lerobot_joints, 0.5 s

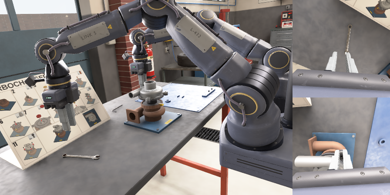R joints -17 62 35 57 134 -85 44, 545 68 136, 0 0 -100, 11 -99 0, 9. L joints -6 45 -63 65 26 75 -21, 509 480 138, 0 -1 -100, 43 -90 1, 22. Torso joints 516. Base. Camera -55 775 394, 61 -73 -32, -78 -61 -10
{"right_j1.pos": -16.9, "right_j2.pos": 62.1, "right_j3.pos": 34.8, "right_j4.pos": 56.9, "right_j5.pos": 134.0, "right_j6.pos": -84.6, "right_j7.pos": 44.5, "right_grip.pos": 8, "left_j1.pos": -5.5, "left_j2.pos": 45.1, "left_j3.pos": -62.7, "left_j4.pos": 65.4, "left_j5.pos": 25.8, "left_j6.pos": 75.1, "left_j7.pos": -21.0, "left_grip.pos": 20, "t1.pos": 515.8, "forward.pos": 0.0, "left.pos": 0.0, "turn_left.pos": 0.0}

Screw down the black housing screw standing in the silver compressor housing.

{"right_j1.pos": -19.9, "right_j2.pos": 58.8, "right_j3.pos": 25.4, "right_j4.pos": 59.1, "right_j5.pos": 141.9, "right_j6.pos": -80.9, "right_j7.pos": 103.7, "right_grip.pos": 12, "left_j1.pos": -5.5, "left_j2.pos": 45.1, "left_j3.pos": -62.7, "left_j4.pos": 65.4, "left_j5.pos": 25.8, "left_j6.pos": 75.1, "left_j7.pos": -21.0, "left_grip.pos": 20, "t1.pos": 515.7, "forward.pos": 0.0, "left.pos": -0.1, "turn_left.pos": 0.0}
